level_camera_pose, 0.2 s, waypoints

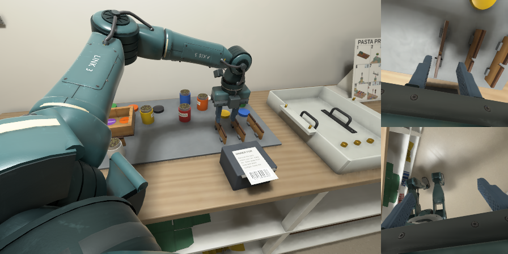R 453 52 -24, 0 100 0, 71 0 -70, 110. L 124 361 496, -1 100 9, 99 -1 17, 44. Base. Head 45 39. Camera 453, 0 63 78, 100 0 0
R613513244500600500571500430110 L531590374499600509599499517044 B500500500 E500500

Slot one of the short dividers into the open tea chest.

L531591375499600510598499518044
